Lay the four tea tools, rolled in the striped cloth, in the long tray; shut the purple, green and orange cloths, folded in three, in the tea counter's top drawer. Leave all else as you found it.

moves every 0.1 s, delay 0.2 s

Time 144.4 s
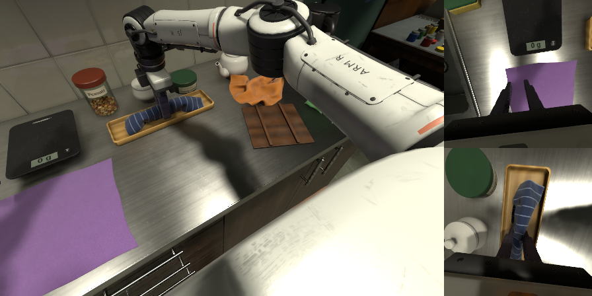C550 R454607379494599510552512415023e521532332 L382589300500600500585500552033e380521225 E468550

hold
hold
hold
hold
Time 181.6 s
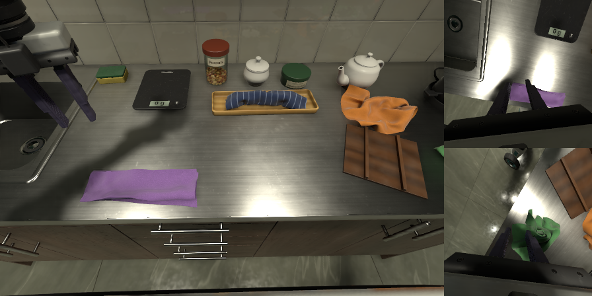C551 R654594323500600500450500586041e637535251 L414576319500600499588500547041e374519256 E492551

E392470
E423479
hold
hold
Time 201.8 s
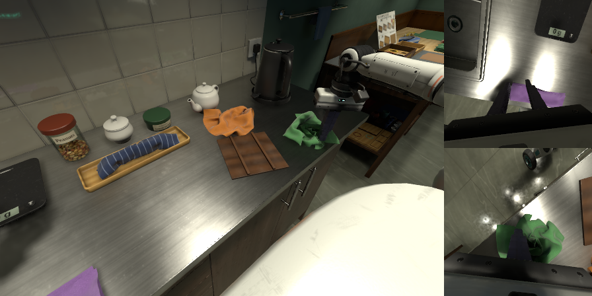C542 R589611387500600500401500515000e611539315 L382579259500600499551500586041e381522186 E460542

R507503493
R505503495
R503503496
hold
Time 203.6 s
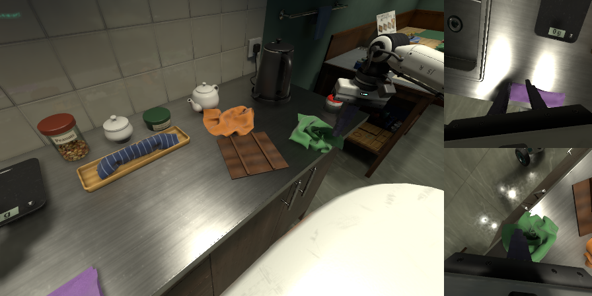C542 R595601382492599509404490527000e618542302 L382579259500600499551500586041e381522185 E460542

R509498495508511512500
R509498495508511512500
R509499495508510512500
R509500495508510512500
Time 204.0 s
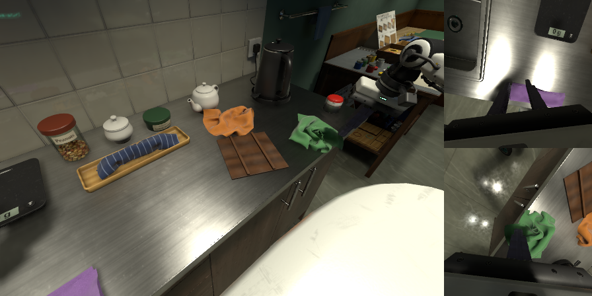C542 R598600380477595523413470540000e623548289 L382579259500600499551500586041e381522185 E460542

R509501495508510512500
R509501495508510512500e500522471
R508501495508510512500
R509503494508509513500
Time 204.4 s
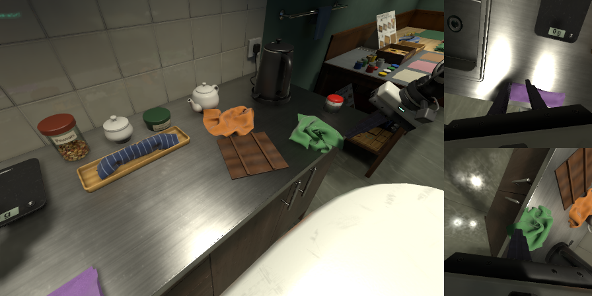C542 R602600378466586539427450547000e624556276 L382579259500600499551500586041e381522185 E460542

R509505494507507514500
R509506495507506514500
R507507496507506514500
R506506496506505512500
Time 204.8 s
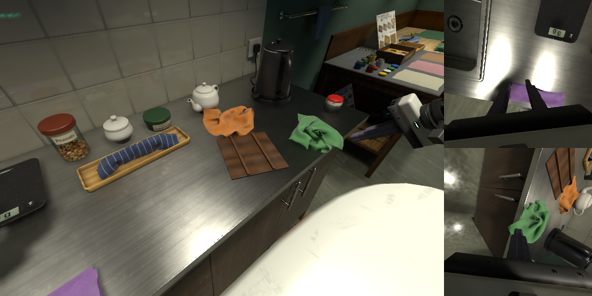C542 R606601376456572553446431548000e622566266 L382579259500600499551500586041e381522185 E460542

R504505497504504509500e491519492
R503504498503502505500
R502502499502501503500
hold
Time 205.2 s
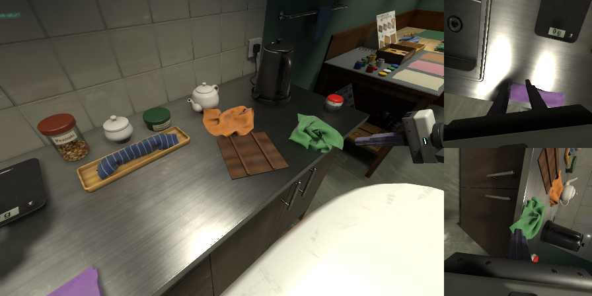C542 R608603374449560562461420545000e618573262 L382579259500600499551500586041e381522185 E460542

hold
hold
R500501500501501501540
R499501500502502502540
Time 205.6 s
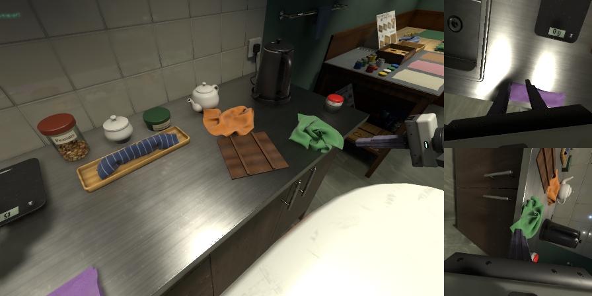C542 R609604374448558563463418544000e618574261 L382579259500600499551500586041e381522185 E460542

R499502500504504502540e502494485
R498502501507506503540e512469476
R497503500510508505540e517451475
R499505500511510507526e513454481
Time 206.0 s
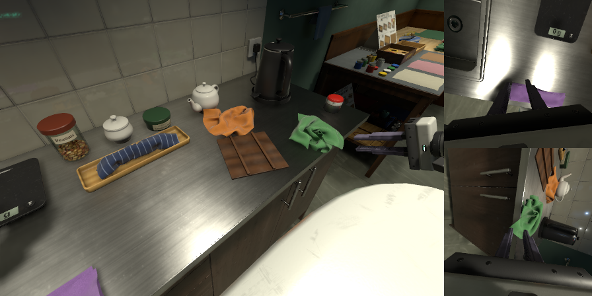C542 R608604374450552569468414541046e619569255 L382579259500600499551501586041e381521185 E460542

R502507500511511507500e507467488
R501506500511511506500e503481492
R500506501510511506500e501491495
R500505502510511506500e500498498
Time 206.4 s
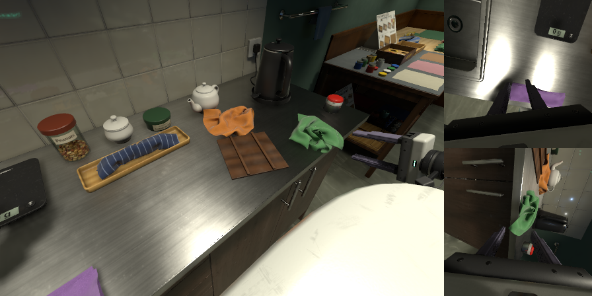C542 R607607374458535584482406530072e623554250 L382579259500600499551500586041e381522185 E460542

R500505504508509505500e499505500
R499506506505505503500e498511502
R496505509503502501500e498512505
R495503511501501500500e499509508
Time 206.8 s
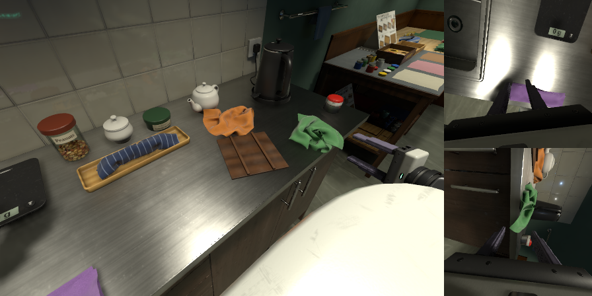C542 R607609376467522592492402521072e623556250 L382579259500600499551500586041e381521185 E460542

R496503512
R496503512
R496503511
R497502509
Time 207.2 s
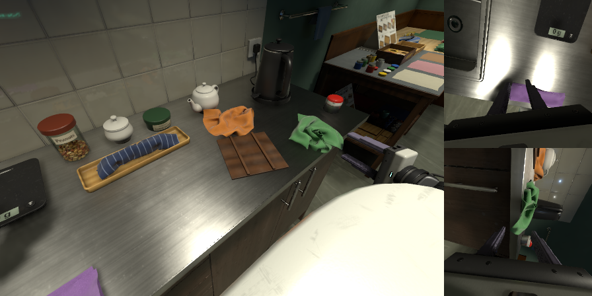C542 R605611381468521592492402520072e623560253 L382579259500600499551500586041e381522185 E460542

R498501506
R499501504
hold
hold
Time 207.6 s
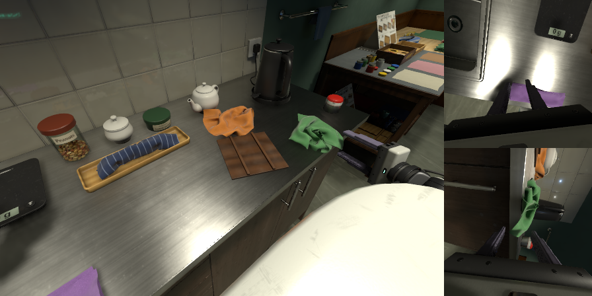C542 R604612384468521592492402520072e623561256 L382579259500600499551500586041e381522185 E460542

R500500500500500500496
hold
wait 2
R500500500500500500496
hold
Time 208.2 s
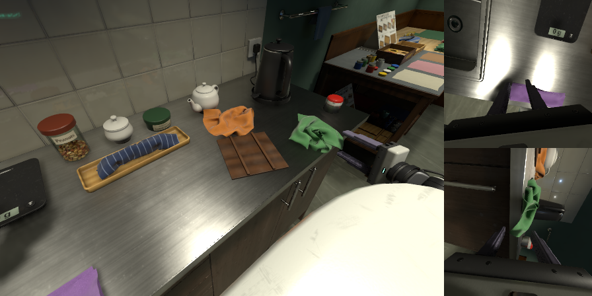C542 R604612384468521592493402520068e623561256 L382579259500600499551500586041e381522185 E460542

R500500500500500500496
hold
R500500500500500500496
hold
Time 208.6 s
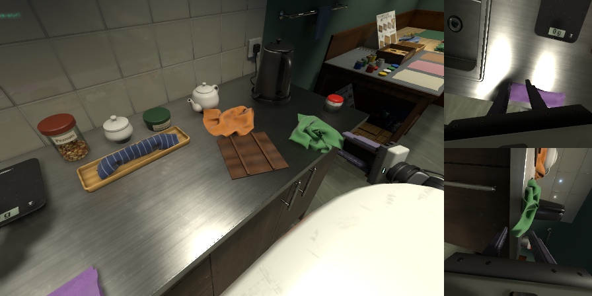C542 R604612384468521592493402520060e623561256 L382579259500600499551500586041e381522185 E460542

R500500500500500500496
hold
R500500500500500500496
hold
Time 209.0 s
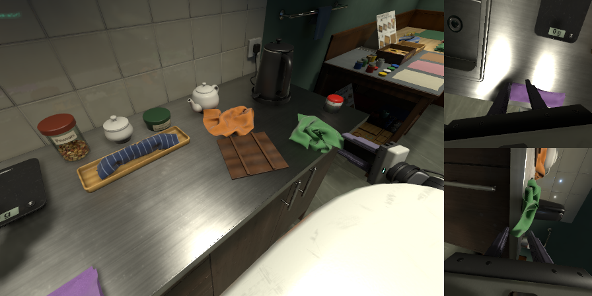C542 R604612384468521592493402520052e623561256 L382579259500600499551500586041e381522185 E460542

R500500500500500500496
hold
R500500500500500500496
hold
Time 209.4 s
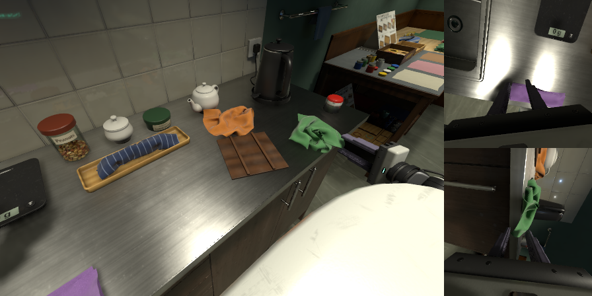C542 R604612384468521592493402520044e623561256 L382579259500600499551500586041e381522185 E460542

R500500500500500500496
hold
R500500500500500500496
hold
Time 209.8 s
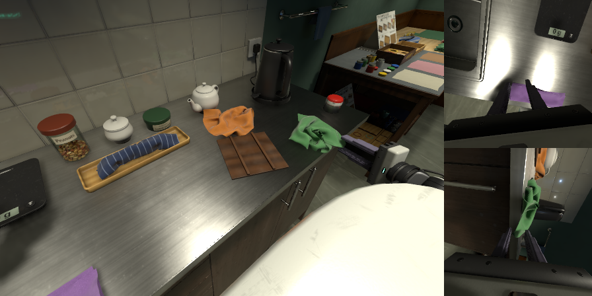C542 R604612384468521592493402520036e623561256 L382579259500600499551500586041e381522185 E460542

R500500500500500500496
hold
R500500500500500500496
hold
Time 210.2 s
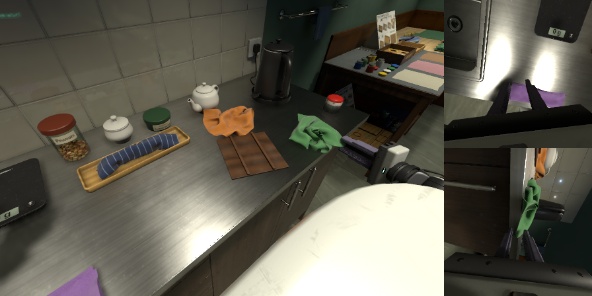C542 R604612384468521592493402520028e623561256 L382579259500600499551500586041e381522185 E460542

R500500500500500500496
hold
R500500500500500500496
hold
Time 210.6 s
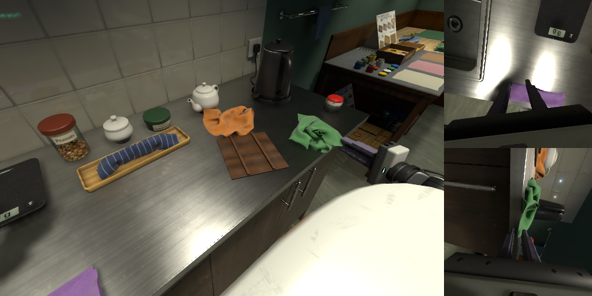C542 R604612384468521592493402520020e623561256 L382579259500600499551500586041e381522185 E460542

R500500500500500500496
hold
R500500500500500500497
hold
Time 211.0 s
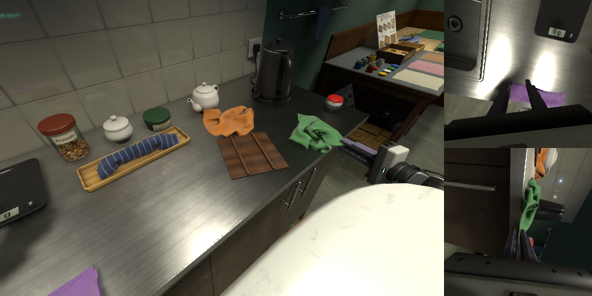C542 R604612384468521592493402520012e623561256 L382579259500600499551500586041e381522185 E460542

R500500500500500500497
hold
R500500500500500500497
hold
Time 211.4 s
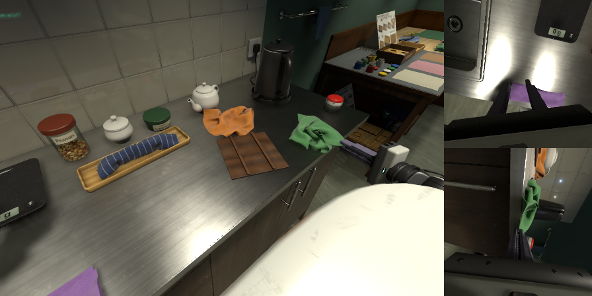C542 R604612384468521592493402520002e623561256 L382579259500600499551500586041e381522185 E460542

hold
R500500500500500500506
hold
hold
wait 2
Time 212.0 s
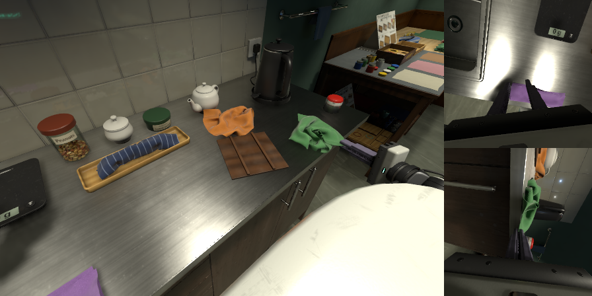C542 R604612384468521592493402520002e623561256 L382579259500600499551500586041e381522185 E460542

hold
R500498500
R500496499499499499500
R500494499497499499500
R499491500496499499500
R498487500495498498500
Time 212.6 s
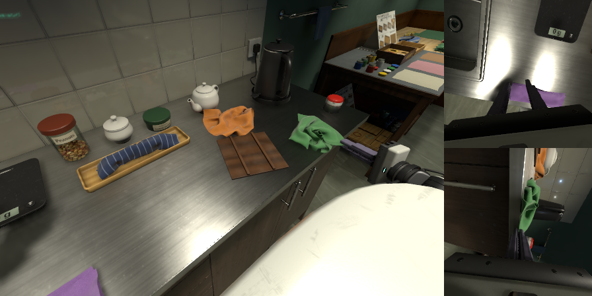C542 R604611384467523592492403521002e624558256 L382579259500600499551500586041e381522185 E460542

R499483499494498497500
R499479498493498497500
R498477498492497497500
R497474499491497496500
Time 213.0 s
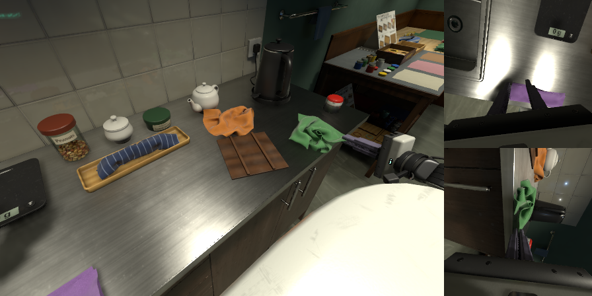C542 R604605383466531589488405529002e626543259 L382579259500600499551501586041e381522185 E460542

R496471500491497496500
R493467500490495496500
R491464500490494496500
R489461501490493496500
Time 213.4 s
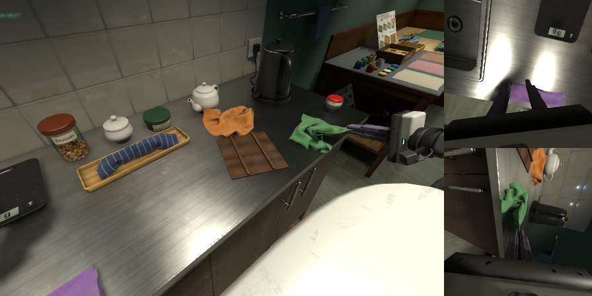C542 R602592383464545582481411541002e624517266 L382579259500600499551501586041e381522185 E460542

R488458502490492496500
R486457502489492495500
R485455502489492495500
R484454503489492496500
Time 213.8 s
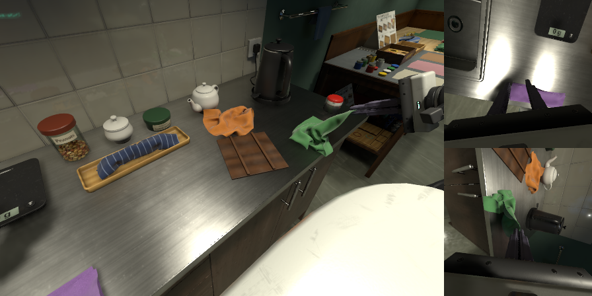C542 R598575383460560569470420552002e610490276 L382579259500600499551501586041e381522185 E460542

R484455503489492496500
R482457501489492496500e479485510
R481458499489493496500e492496504
R480460496490494496500e497499502
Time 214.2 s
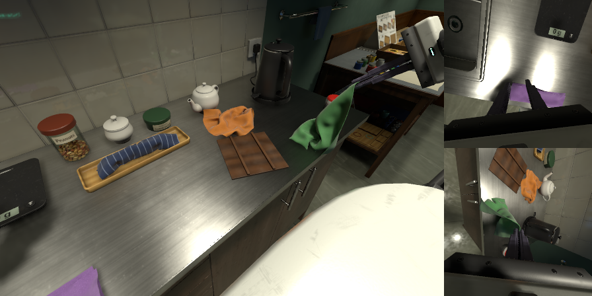C542 R590555384458574552458433561002e596478283 L382579259500600499551501586041e381522185 E460542

R475463493491495498500e498499502
R469466489492496500500e501500499
R465469485493497501500e503501496
R463472482493498501500e503501495
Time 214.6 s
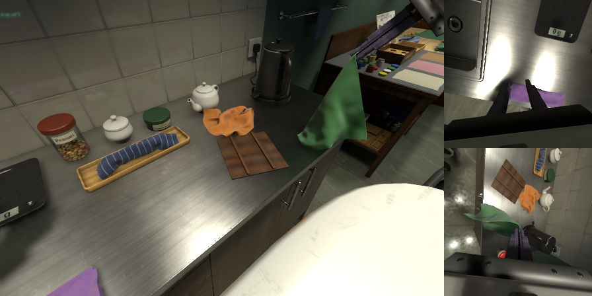C542 R580538382458583537449445566002e594477284 L382579259500600499551500586041e381521185 E460542

R461474480493498501500e501500497
R459475480493498501500e499499500
R458477480492498501500e499500503
R458480479492498501500e502503507
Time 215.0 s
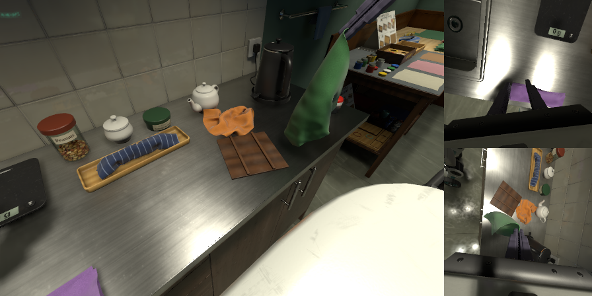C542 R563525374456586527448452570002e594476282 L382579259500600499551501586041e381521185 E460542

R459483478493498502500e504506508
R461487477494498502500e506507508
R462490477495499501500e507508509
R462494477496499501500e507509511
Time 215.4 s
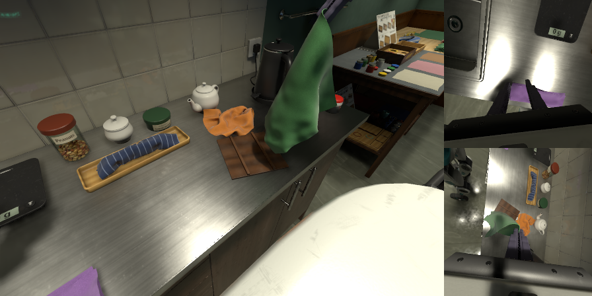C542 R545517365455588516446459574002e595478285 L382579259500600499551501586041e381521185 E460542

R461497476496499501500e506510514
R461499475495498501500e504510517
R461499475495498501500e501509519
R461500475495499501500e498508520
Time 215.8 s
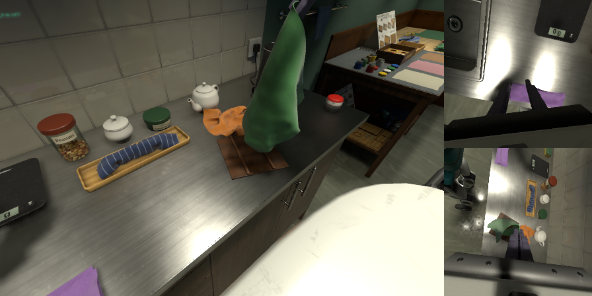C542 R528515355455589510445463575002e598481290 L382579259500600499551501586041e381521185 E460542

R462500475495499501500e494502516
R461499475495499502500e490498513
R461499475495499502500e487496512
R462499476496499501500e485497513
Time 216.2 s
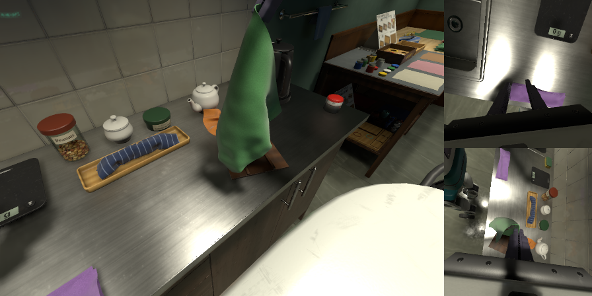C542 R511515344454589503444469577002e595482297 L382579259500600499551501586041e381522185 E460542

R464499477496498501500e484495511
R468499479496499501500e485497512
R473499482497499501500e487498510
R479500486497499501500e490499509
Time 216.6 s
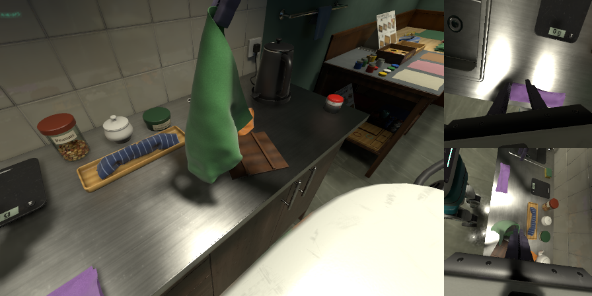C542 R495514333453588497443473578002e588480302 L382579259500600499551501586041e381522185 E460542

R483500489e492501509
R489500493498500501500
R493500496
R497499498
